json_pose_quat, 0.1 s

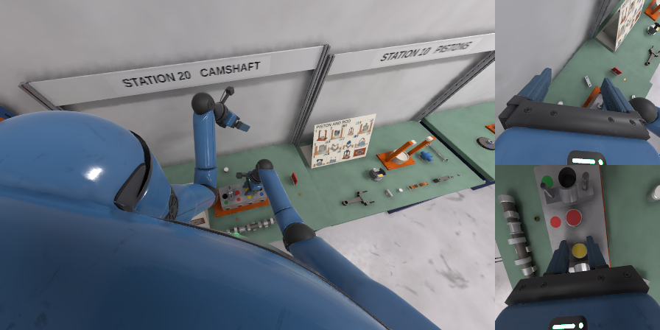R 400 196 105, -24 28 -93, 75 66 0, 35. L 563 319 406, 61 -22 -76, -35 -94 0, 94. Base. Camera 91 32 936, 46 24 -85, 46 -89 0
{"right": {"position": [0.400, 0.196, 0.105], "rotation": [0.170, -0.404, -0.896, -0.078], "gripper": 0.035}, "left": {"position": [0.563, 0.319, 0.406], "rotation": [0.061, 0.924, -0.166, 0.339], "gripper": 0.094}, "base": [0.000, 0.000, 0.000]}

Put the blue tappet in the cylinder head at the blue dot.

{"right": {"position": [0.399, 0.195, 0.117], "rotation": [0.171, -0.405, -0.894, -0.080]}, "left": {"position": [0.553, 0.331, 0.395], "gripper": 0.054}}
